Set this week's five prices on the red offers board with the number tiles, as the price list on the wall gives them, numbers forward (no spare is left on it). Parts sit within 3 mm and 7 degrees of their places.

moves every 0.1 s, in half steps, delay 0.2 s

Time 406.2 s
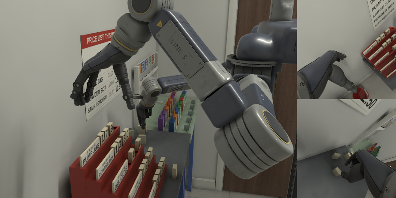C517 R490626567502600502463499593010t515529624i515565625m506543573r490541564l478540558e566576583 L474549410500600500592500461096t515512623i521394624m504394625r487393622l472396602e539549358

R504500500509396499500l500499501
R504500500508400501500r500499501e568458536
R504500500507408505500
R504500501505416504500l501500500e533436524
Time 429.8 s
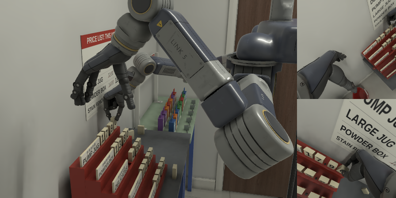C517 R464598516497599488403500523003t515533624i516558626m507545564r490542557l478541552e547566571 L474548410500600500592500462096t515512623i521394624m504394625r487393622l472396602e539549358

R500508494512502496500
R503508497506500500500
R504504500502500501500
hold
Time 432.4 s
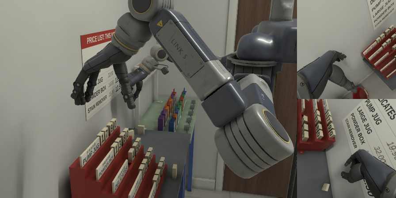C517 R479593564476596516423491437011t515529624i515565626m506544573r490540565l478539560e583565596 L474549410500600500592500462096t515512623i521394624m504394625r487393622l472396602e539549358

R539540606508444518500
R534562593506450517500
R526582575503462514500e489520489
R518592546503476508500e486518488
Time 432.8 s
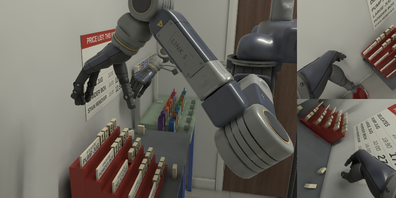C517 R485598584459591509453487413010t515529624i515565626m506543574r490540566l478539560e589572594 L474548410500600500592500462096t515512623i521394624m504394625r487393622l472396602e539549358

R510592523503488503500e485524483
R503590508e484528481
R502584501e486526481
R503560499e488520487
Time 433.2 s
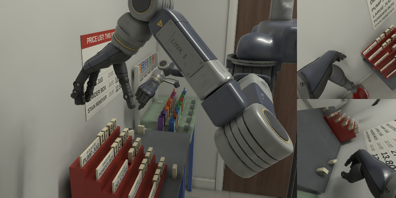C517 R489617596452588500473485405010t515529624i515565626m506543574r490540566l478539560e587577591 L474548411500600500592500461096t515512623i521394624m504394625r487393622l472396602e539549358

R503536499e492510493
R503516499
hold
hold
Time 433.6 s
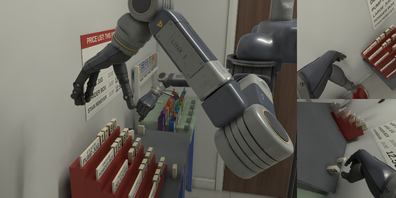C517 R489631596452588501473486405010t515529624i515565626m506543574r490540566l478539560e585582588 L474549410500600500592500462096t515512623i521394624m504394625r487393622l472396602e539549358

R502498501
hold
R500496500500502500500
R501486498499512497500
R503480499499528493500
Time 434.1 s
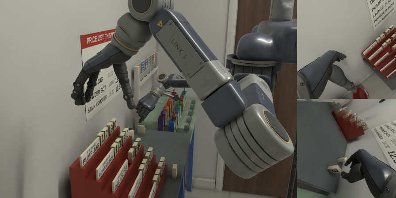C517 R489632596452588501473486405010t515529624i515565626m506543574r490540566l478539560e585582588 L474548410500600500592500462096t515512623i521394624m504394625r487393622l472396602e539549358

R501484496499552487500
R500492496496572483500
R498494495491578484500e542504504
R496496494489578485500e524506499
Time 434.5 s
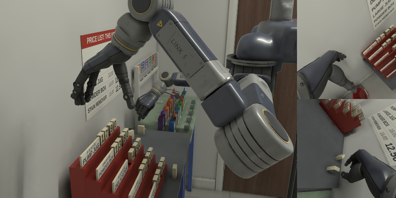C517 R489629596461591513445489417010t515529624i515565626m506543574r490540566l478539560e591584588 L474548410500600500592500461096t515512623i521394624m504394625r487393622l472396602e539549358

R492498493488578487500e501532477
R489498489485580490500e478558452
R483496484482584491500e456568433
R474498474480588492500e434564422
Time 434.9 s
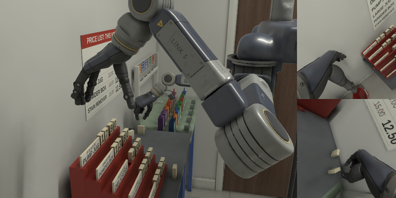C517 R488629595483596522407492463010t515529624i515565626m506543574r490540566l478539560e596588586 L474548410500600500592500462096t515512623i521394624m504394625r487393622l472396602e539549358

R469502464479592494500e427540434
R466502456477596497500
R464502455480592503500
R470502462483576504500
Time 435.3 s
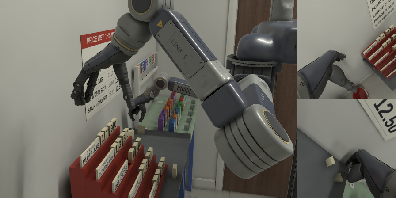C517 R481628587500600509408497539010t515529624i515565626m506543574r490540566l478539560e580600570 L474549410500600500592500462096t515512623i521394624m504394625r487393622l472396602e539549358

R481504473488556504500
R493512486495532502500
R500516496497512501500
hold
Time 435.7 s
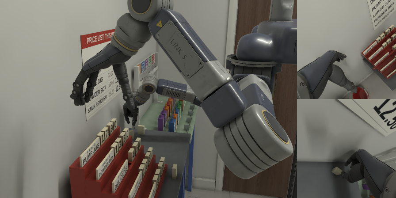C517 R476630580500600500433500574010t515529624i515565626m506543574r490540566l478539560e570599564 L474549410500600500592500461096t515512623i521394624m504394625r487393622l472396602e539549358

R502502501500500500500
hold
hold
R503506499
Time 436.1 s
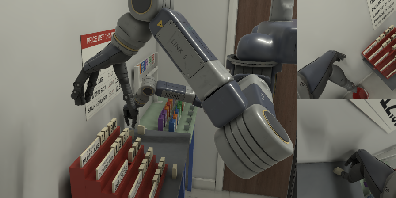C517 R476631580499600500434500575010t515529624i515565626m506543574r490540566l478539560e570600564 L474548410500600500592500462096t515512623i521394624m504394625r487393622l472396602e539549358

R503514499
R503522499
R503528499
R502528501
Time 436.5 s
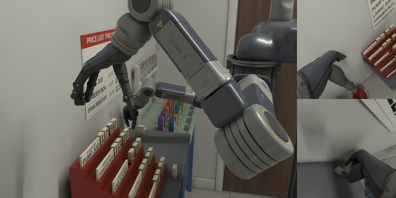C517 R475634580500600500434500575010t515529624i515565626m506543574r490540566l478539560e571600563 L474549410500600500592500462096t515512623i521394624m504394625r487393622l472396602e539549358

R504522501t500505500i501494500
R504514501
R504510501t500505500i501493500
Rt500505500i501493500
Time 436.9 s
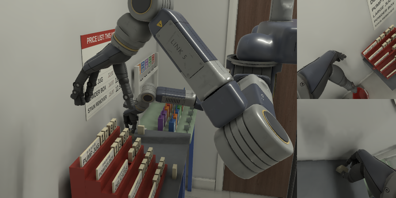C517 R476639580500600500434500575007t515531625i515562626m506543574r490540566l478539560e572601562 L474549410500600500592500462096t515512623i521394624m504394625r487393622l472396602e539549358

Rt500503499i500496499
Rt501507498i501492497m500500497r500501498l501500498
R503496497500502500500t501507497r500500497e498494506
R512484487500516500500t501510497i502491497m500500497l501500497
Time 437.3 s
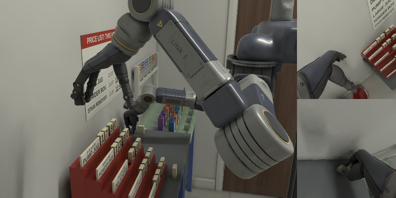C517 R476640580500600500434500575003t515533625i516558626m506543574r490540565l479539559e572602562 L474549410500600500592500462096t515512623i521394624m504394625r487393622l472396602e539549358

R522472477500534500500m500500497r500500497
R538472453502560501500t501509498m500500497r500500497l500500498
R551478437502582501500m500500497l500500498
R551488437502582501500m500500497r500500497l500500498
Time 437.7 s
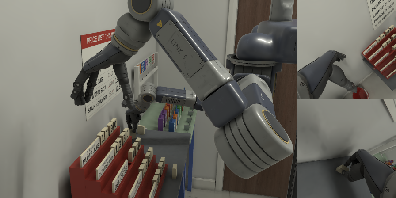C517 R479636576500600500449500586002t515534624i516558626m506544570r490540562l479539556e571601561 L474548410500600500592500462096t515512623i521394624m504394625r487393622l472396602e539549358

R540500449503568499500
R525514471503542499500m500500497r500501498l500501498
R512520492
R506516500498504499500
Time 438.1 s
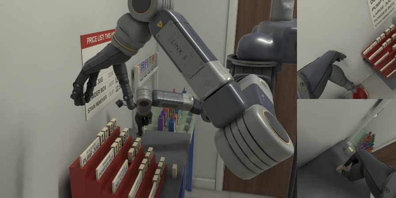C517 R488635563499600502501498600002t515534624i517558626m506544567r490540559l479539554e564602552 L474549410500600500592500462096t515512623i521394624m504394625r487393622l472396602e539549358

Rm500501499r500501499l500501499
hold
hold
hold
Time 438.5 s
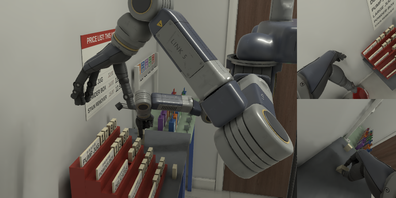C517 R489638563499600502505498600003t515534624i517558626m506544565r490541558l478541553e564603550 L474548410500600500592500461096t515512623i521394624m504394625r487393622l472396602e539549358

hold
hold
R502500501500502500500
R503504499498508499500
R503508499498508499500
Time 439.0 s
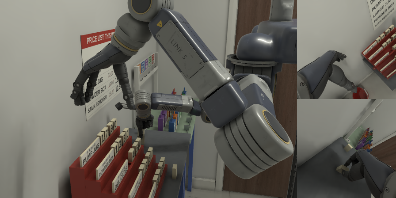C517 R489638563500600502506498600003t515534624i517558626m506545564r490542558l478541552e563602550 L474548410500600500592500462096t515512623i521394624m504394625r487393622l472396602e539549358

R503508499498504499500
R504506501
hold
hold
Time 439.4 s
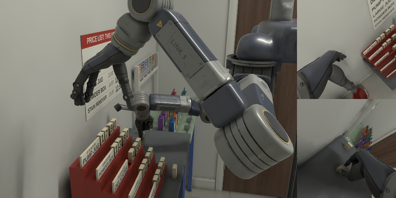C517 R489639562501600501509499600003t515534624i517558626m506545564r490542558l478541552e562602549 L474549410500600500592500462096t515512623i521394624m504394625r487393622l472396602e539549358

hold
R502500501t501507498i500493498
Rt500502499i500498499
Rt500499500i500501500
Rt500498500i500502500
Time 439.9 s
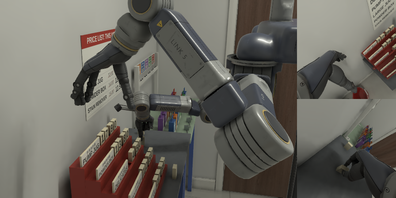C517 R489640562501600501509499600003t515534624i516558626m506545564r490542558l478541552e563602549 L474549410500600500592500462096t515512623i521394624m504394625r487393622l472396602e539549358

Rt500497500i500503500
Rt500496500i500504500
Rt500496500i499505500m500500502r500500503l501498502
Rt500498500m500497505r500500504l501498503
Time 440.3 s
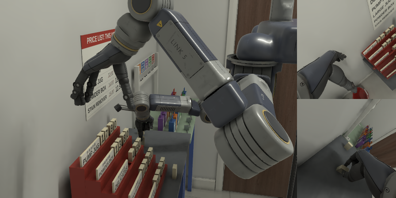C517 R489640562501600501509499600006t515531624i516560626m506545564r490542558l478541552e563602549 L474549410500600500592500462096t515512623i521394624m504394625r487393622l472396602e539549358

Rm500498505r500499503l501498503
Rt500501500m500500503r500500502l500500505
R504496501m500500502r500500502
R504486501500498500500i500499499m500500502r500500502e496494509
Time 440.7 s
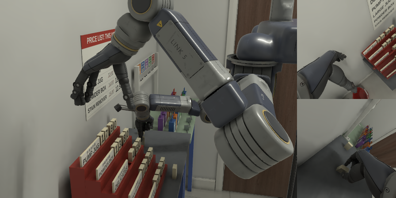C517 R489640562501600501509499600011t515528624i515565626m507542569r490541561l479539555e563602549 L474549410500600500592500462096t515512623i521394624m504394625r487393622l472396602e539549358

R502472501500494500500m500500502r500500502
R502456501502474501500m500500502r500500502
R503450499502452501500m500500502l500500501
R504464501502428501500m500500502r500500502
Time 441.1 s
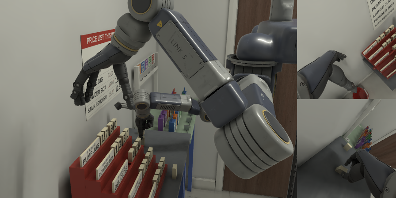C517 R489635562500600501505499600010t515529624i515565625m507543571r490541564l479539559e563602552 L474549410500600500592500462096t515512623i521394624m504394625r487393622l472396602e539549358

R504484501504410501500r500499501e572526529
R504496500504402501500m500501502e583528525
R504498500503398503500
R504498501500398504500
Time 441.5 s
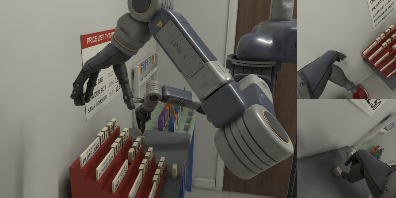C517 R489629562499600503448497586010t515529624i515565625m507543573r490541566l478539560e578607557 L474549410500600500592500461096t515512623i521394624m504394625r487393622l472396602e539549358

R502500501500398504500e558502523
R501500503500398504500
R502500505500400504500
R503500503498400506500
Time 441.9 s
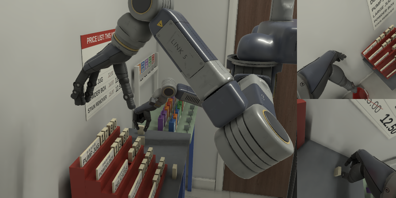C517 R489629562495600502406494534010t515529624i515565625m507544574r490540566l478539560e589609560 L474548410500600500592500462096t515512623i521394624m504394625r487393622l472396602e539549358

R503502503496398505500
R502500505497398503500
R502498505495398502500
R501496503495398502500
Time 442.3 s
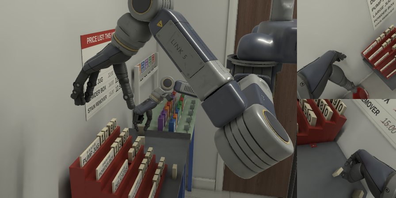C517 R489630563492600496414491451010t515529624i515565625m507544574r490540566l478539560e587598574 L474548410500600500592500462096t515512623i521394624m504394625r487393622l472396602e539549358

R499496502495402502500
R497496501495416502500
R500498500495434502500
R503506499497462501500
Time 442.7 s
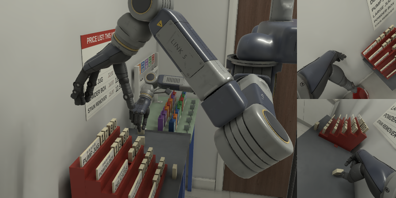C517 R489629563497599489463488408010t515529624i515565625m507544574r490540566l478539560e571587579 L474548410500600500592500462096t515512623i521394624m504394625r487393622l472396602e539549358

R504514500500484500500
R504512501
hold
hold
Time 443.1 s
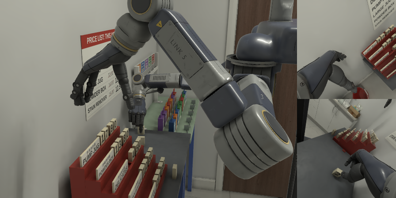C517 R489631563500599486495486401010t515529624i515565625m507544574r490540566l478539560e559579576 L474549410500600500592500462096t515512623i521394624m504394625r487393622l472396602e539549358

hold
R503506499
R503514499
R503524499
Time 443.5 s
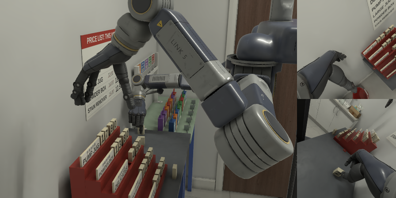C517 R489632563500599486495486401010t515529624i515565625m507544574r490540566l478539560e559579576 L474549410500600500592500462096t515512623i521394624m504394625r487393622l472396602e539549358

R503530499
R504528501
R504522501t500505500i500497500
R503514499
